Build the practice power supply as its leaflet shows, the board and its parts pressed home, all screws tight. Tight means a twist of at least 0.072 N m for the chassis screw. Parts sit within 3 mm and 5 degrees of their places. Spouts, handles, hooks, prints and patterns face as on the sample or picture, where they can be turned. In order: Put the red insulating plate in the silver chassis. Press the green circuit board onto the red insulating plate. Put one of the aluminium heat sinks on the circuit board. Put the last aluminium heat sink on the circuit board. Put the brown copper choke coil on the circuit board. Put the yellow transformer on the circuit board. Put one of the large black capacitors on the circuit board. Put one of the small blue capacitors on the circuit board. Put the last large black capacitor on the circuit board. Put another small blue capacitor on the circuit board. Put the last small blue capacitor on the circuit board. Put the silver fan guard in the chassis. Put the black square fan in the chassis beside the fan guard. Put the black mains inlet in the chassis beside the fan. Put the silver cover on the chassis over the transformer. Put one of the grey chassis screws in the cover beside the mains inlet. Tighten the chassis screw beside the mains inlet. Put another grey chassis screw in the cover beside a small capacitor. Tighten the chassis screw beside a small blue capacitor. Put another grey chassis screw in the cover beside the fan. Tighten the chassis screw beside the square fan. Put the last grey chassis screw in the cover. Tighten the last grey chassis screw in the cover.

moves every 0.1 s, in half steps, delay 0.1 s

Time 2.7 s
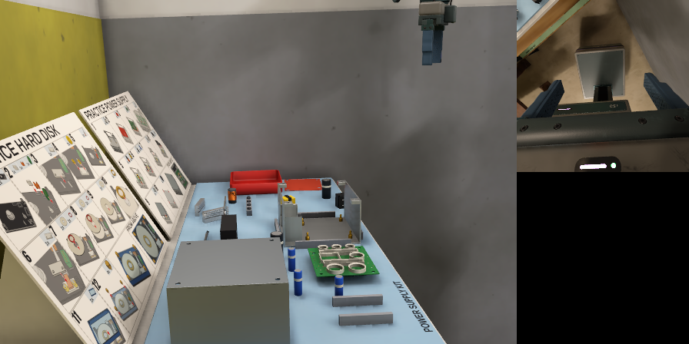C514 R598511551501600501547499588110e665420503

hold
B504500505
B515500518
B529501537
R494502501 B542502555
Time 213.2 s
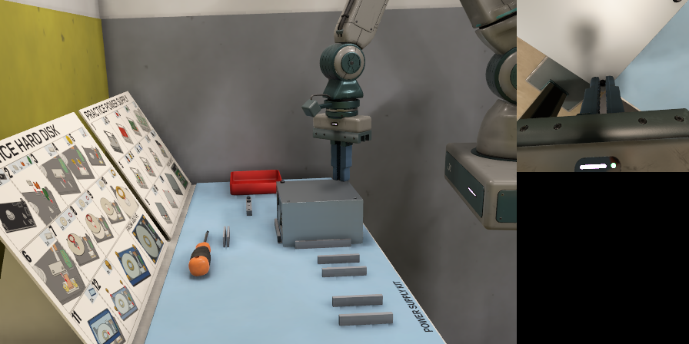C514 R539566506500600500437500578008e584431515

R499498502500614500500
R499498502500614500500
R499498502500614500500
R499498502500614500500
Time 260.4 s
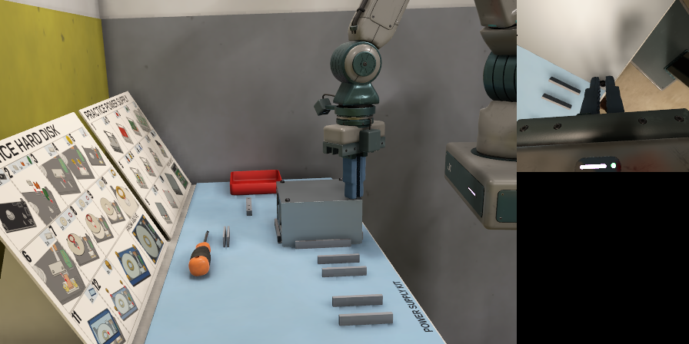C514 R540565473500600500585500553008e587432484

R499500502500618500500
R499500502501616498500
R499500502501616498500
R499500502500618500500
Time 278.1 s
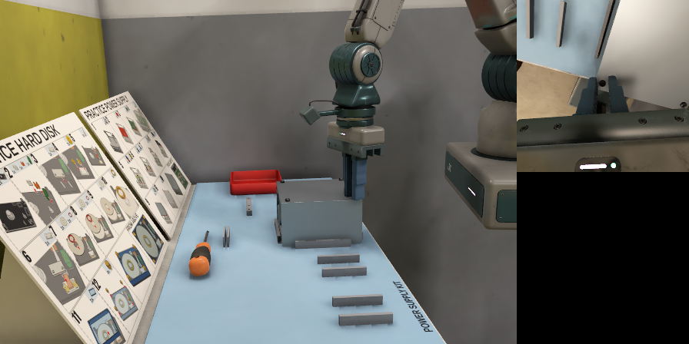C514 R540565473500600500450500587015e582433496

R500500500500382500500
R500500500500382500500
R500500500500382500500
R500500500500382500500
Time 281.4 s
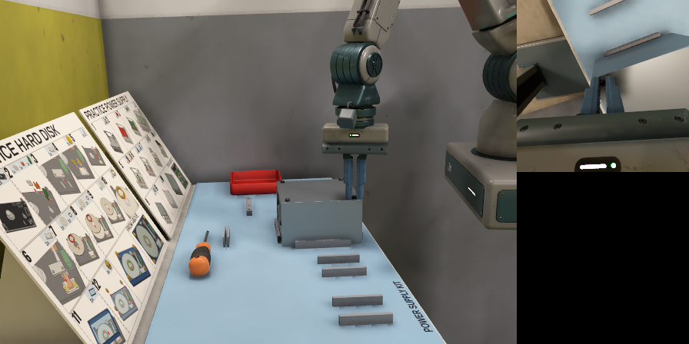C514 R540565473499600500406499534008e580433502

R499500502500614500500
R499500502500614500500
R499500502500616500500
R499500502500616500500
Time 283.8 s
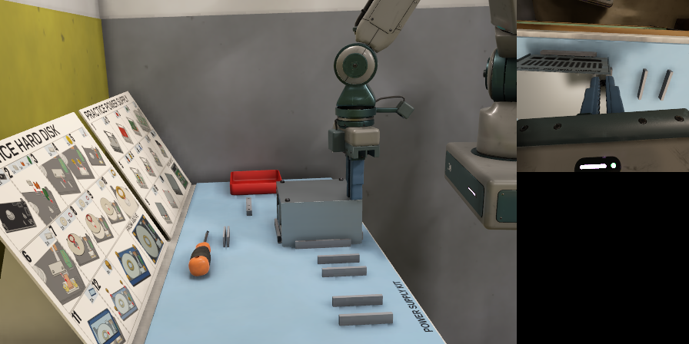C514 R540566473500600501516501401008e594437466

R500500503500508500500
R500500503500514500500
R500500500500498500500
hold
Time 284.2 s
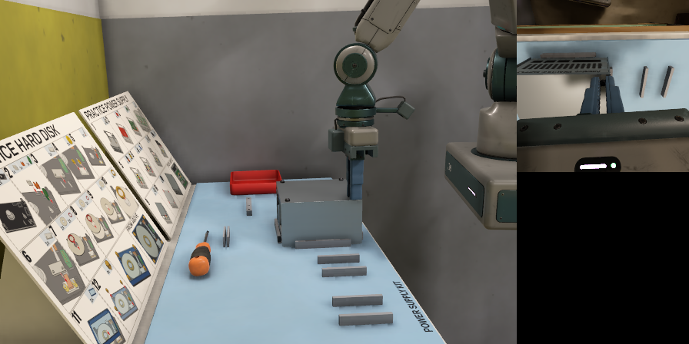C514 R540565473500600500510500400008e594437466

hold
hold
hold
R500500500500500500510
R500500500500500500507
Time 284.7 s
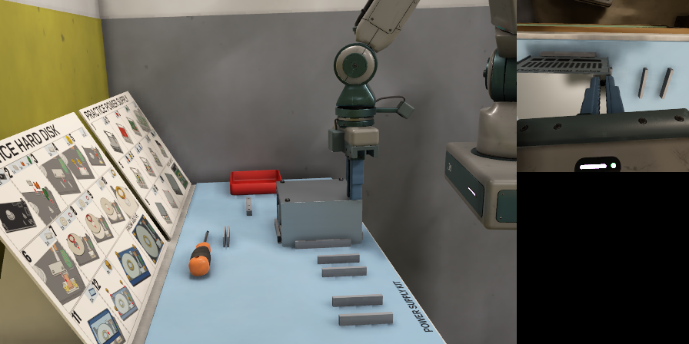C514 R540565473500600500514500401008e594437466

hold
hold
R502498501500500500509
R502484501
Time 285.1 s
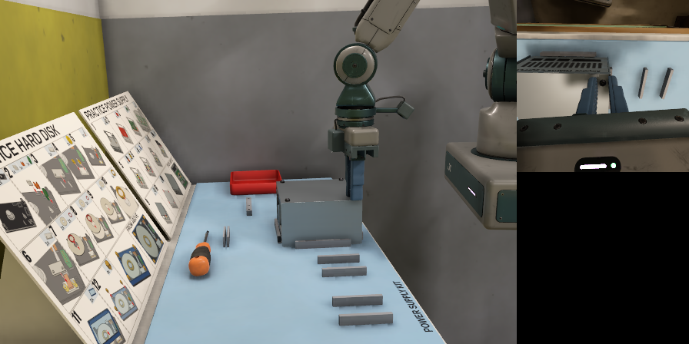C514 R540566473500600500513500401015e594437466

R499466502500500500517
R499442502e544480508
R500424500500500500515e559478502
R501418498e561480499
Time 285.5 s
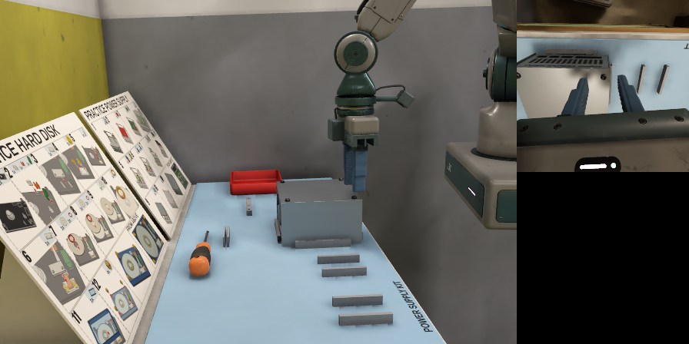C514 R540559474500600501513501401040e599434467

R500422500500500500505e556486495
R499440502e544494491
R500458500e530500487
R500480500e516502489
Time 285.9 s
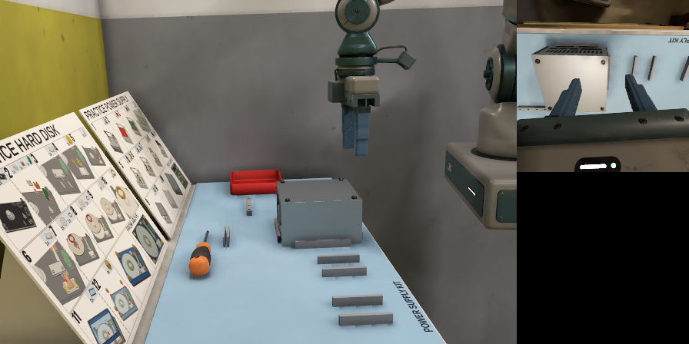C514 R540543474499600501513501401060e610431467

Re505502494
R500500500
hold
hold
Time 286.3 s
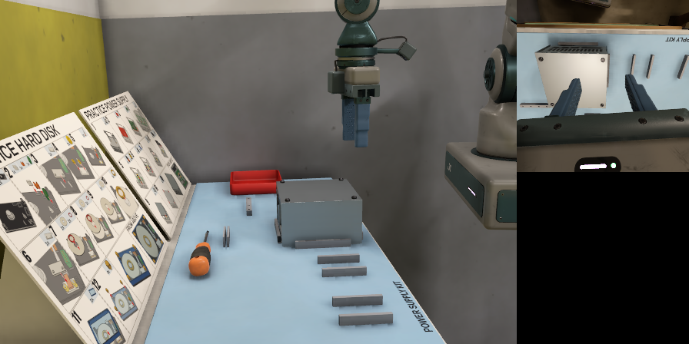C514 R540540473499600501513501401060e612431466

hold
hold
hold
hold
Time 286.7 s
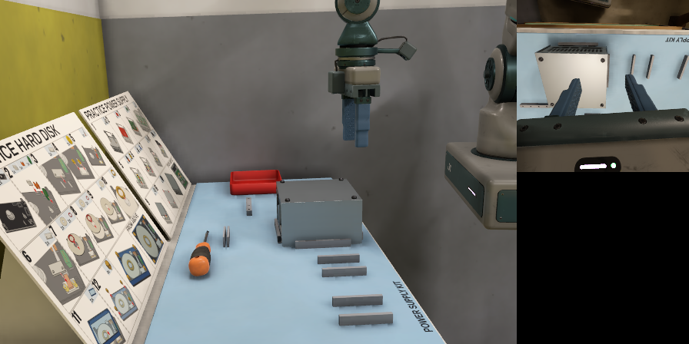C514 R540540473499600501513501401060e612431466

hold
hold
hold
hold
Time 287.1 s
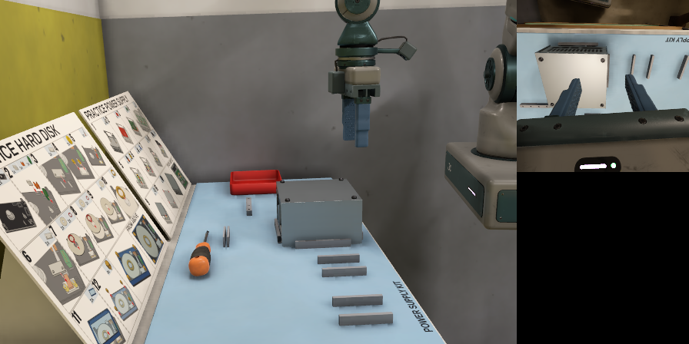C514 R540540473499600501513501401060e612431466

done
